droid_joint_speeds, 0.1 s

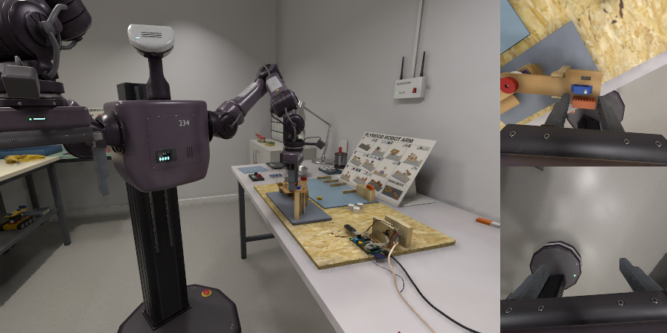R joints -12 139 27 106 -80 48 128, 425 -323 298, 0 0 -100, 0 -100 0, 110. L joints -5 127 6 134 -62 26 -11, 344 321 146, 0 0 -100, 43 -90 0, 43. Torso joints 591. Base. Camera 847 -339 410, -72 66 -23, 68 73 -3

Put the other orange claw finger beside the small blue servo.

[0.01, 0.00, 0.00, 0.01, 0.00, 0.00, 0.00, 0.00, 0.16, 0.04, 0.05, 0.01, -0.09, 0.18, 0.00, 0.61, 0.001, 0.000, 0.000, 0.00]
